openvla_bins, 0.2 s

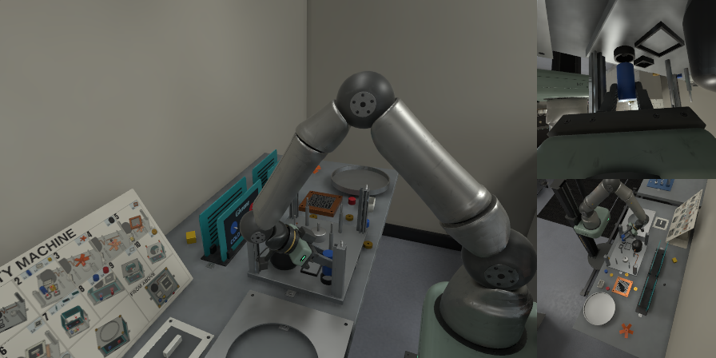R 149 204 877, 79 43 43, -26 -41 87, 31. Base. Camera 671, -5 -89 -44

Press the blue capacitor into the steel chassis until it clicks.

128 129 129 128 128 128 48 128 128 128
